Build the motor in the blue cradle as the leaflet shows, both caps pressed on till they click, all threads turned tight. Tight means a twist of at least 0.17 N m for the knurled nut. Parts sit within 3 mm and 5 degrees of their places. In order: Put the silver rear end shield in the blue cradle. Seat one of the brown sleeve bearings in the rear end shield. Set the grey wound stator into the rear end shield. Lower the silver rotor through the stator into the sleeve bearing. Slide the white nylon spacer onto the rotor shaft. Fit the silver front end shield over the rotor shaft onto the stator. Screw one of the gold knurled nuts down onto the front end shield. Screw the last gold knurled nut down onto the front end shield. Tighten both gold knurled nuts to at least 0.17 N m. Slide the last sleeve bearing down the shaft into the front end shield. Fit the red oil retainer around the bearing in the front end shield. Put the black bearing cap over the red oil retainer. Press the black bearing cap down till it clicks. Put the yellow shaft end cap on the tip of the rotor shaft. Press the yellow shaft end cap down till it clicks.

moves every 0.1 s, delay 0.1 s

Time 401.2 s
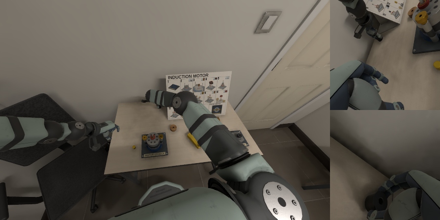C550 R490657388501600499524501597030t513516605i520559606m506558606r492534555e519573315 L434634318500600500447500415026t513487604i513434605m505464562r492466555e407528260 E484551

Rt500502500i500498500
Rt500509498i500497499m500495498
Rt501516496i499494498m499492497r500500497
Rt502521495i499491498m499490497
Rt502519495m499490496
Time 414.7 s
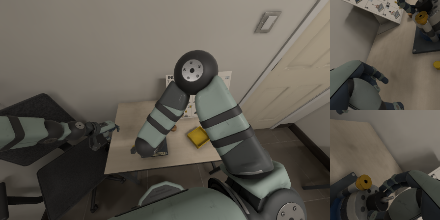C550 R484636313502600504481497598032t513518604i520562605m505562605r492533556e517534301 L434634318500600500447500415026t513487604i513434605m505464562r492466555e407528260 E484551

Rt500504500i500496500m500495500
Rt500499500m500498500
Ri500496500m500501500
Rt500504499i499500500m500498499r500500499
Rr500500498
Rr500500497
Ri500498500
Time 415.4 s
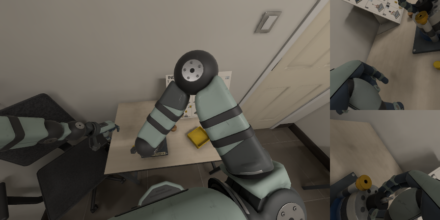C550 R484636313502600504481497598029t513519604i519560605m505560605r492533554e517534301 L434634318500600500447500415026t513487604i513434605m505464562r492466555e407528260 E484551

Rr500500498
Rr500501498
hold
R502497499
R502495499
hold
R501497499
